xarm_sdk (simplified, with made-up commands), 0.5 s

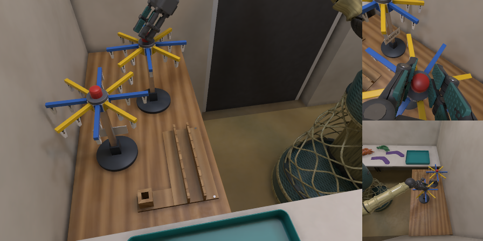R 886 -446 1057, 67 11 -74, 15 -99 0, 30. Base. Camera 1056 314 1497, -24 -60 -76, -93 37 0
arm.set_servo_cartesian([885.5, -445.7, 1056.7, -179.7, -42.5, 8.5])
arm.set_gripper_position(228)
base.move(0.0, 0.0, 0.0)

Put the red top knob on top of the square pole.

arm.set_servo_cartesian([885.6, -445.2, 1055.8, -179.7, -42.5, 8.5])
arm.set_gripper_position(163)
